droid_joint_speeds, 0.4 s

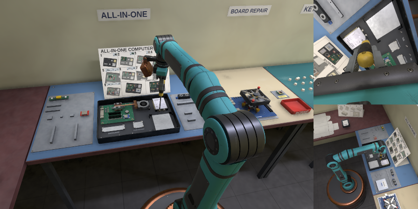R joints -12 -9 104 0 85 -64, 553 105 185, 0 0 -100, -97 23 0, 31. Camera -293 213 786, 75 -8 -65, -7 -100 3

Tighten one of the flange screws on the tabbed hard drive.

[0.00, 0.01, 0.01, 0.00, -0.02, -1.61, 0.81]
